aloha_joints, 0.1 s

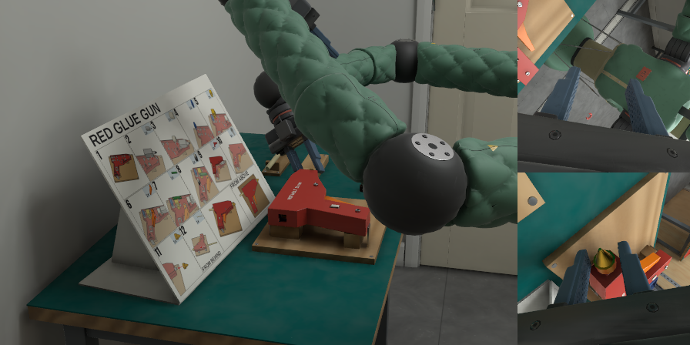R joints 88 43 -85 102 -48 77 -18, 701 -62 59, -43 57 -70, -81 10 58, 31. L joints 100 37 -74 94 -35 103 -164, 671 78 315, -59 -38 -71, -60 -38 70, 50. Torso joints 448. Base. Camera 574 1326 594, 16 -92 -36, -99 -16 -3
[1.746, 0.647, -1.293, 1.639, -0.603, 1.797, -2.862, 0.46, 1.535, 0.754, -1.490, 1.781, -0.846, 1.349, -0.310, 0.28, 0.448, 0.000, 0.000, 0.000]

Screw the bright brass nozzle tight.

[1.748, 0.646, -1.292, 1.636, -0.601, 1.799, -2.861, 0.46, 1.617, 0.807, -1.537, 1.940, -1.156, 1.178, -0.301, 0.31, 0.445, 0.000, 0.000, 0.000]
